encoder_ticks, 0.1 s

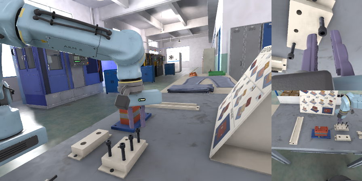R joints -68 -61 -117 78 -80 87 -102, 149 -602 80, 0 0 -100, 50 -87 0, 19. Torso joints 500. Camera -171 -785 237, 87 46 -18, 45 -89 -8
1275,1355,715,2932,1138,3042,883,19,500

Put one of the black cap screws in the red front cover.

1275,1347,713,2938,1134,3031,892,19,500
